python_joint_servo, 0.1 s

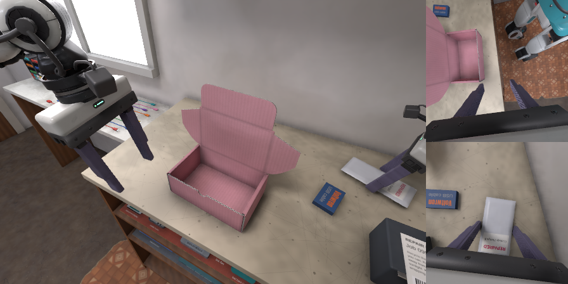R joints 91 42 -104 52 -71 70 -46, 629 -353 19, 16 19 -97, 80 -61 1, 93. L joints 111 65 -93 120 -71 90 -49, 381 238 169, 5 -17 -98, -96 25 -9, 75. Torso joints 293. Base. Camera 152 20 471, 74 18 -65, 23 -97 0
right.servo_j([1.591, 0.731, -1.813, 0.915, -1.240, 1.214, -0.798])
right.gripper.move(0.093)
left.servo_j([1.939, 1.142, -1.624, 2.096, -1.238, 1.571, -0.854])
left.gripper.move(0.075)
torso.move(0.293)
base.move(0.000, 0.000, 0.000)

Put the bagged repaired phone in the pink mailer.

right.gripper.move(0.071)
